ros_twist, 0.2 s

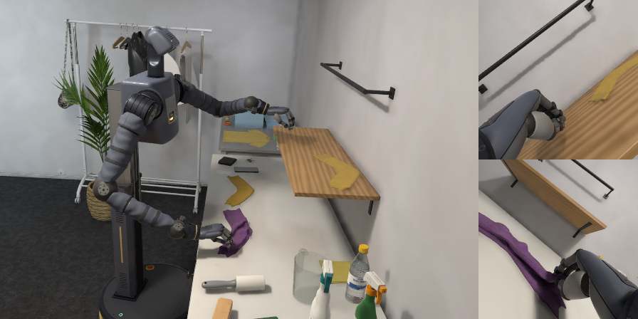R 444 -287 140, 60 23 -77, 71 30 64, 0, tips 14 50 120, 22 56 125, 3 56 125, -13 51 122, -27 53 109. L 637 212 519, 60 -1 -80, -80 2 -60, 0, tips 15 -43 124, 22 -52 126, 4 -50 125, -13 -51 122, -27 -53 109. Base. Camera 683 -1699 1042, -14 93 -35, 98 17 6

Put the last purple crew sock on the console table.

right_twist: {linear: {x: -0.006, y: -0.013, z: -0.010}, angular: {x: 0.05, y: 0.01, z: -0.03}}
right_gripper: {position: 0.000}
right_thumb: {thumb_x: 0.000, thumb_y: 0.000, thumb_z: 0.000}
right_index: {index_x: 0.000, index_y: 0.000, index_z: 0.000}
right_middle: {middle_x: 0.000, middle_y: 0.000, middle_z: 0.000}
right_ring: {ring_x: 0.000, ring_y: 0.000, ring_z: 0.000}
right_little: {little_x: 0.000, little_y: 0.000, little_z: 0.000}
left_twist: {linear: {x: 0.000, y: 0.000, z: 0.000}, angular: {x: 0.00, y: 0.00, z: 0.00}}
left_gripper: {position: 0.000}
left_thumb: {thumb_x: 0.000, thumb_y: 0.000, thumb_z: 0.000}
left_index: {index_x: 0.000, index_y: 0.000, index_z: 0.000}
left_middle: {middle_x: 0.000, middle_y: 0.000, middle_z: 0.000}
left_ring: {ring_x: 0.000, ring_y: 0.000, ring_z: 0.000}
left_little: {little_x: 0.000, little_y: 0.000, little_z: 0.000}
cmd_vel: {linear: {x: 0.000, y: 0.000}, angular: {z: 0.00}}
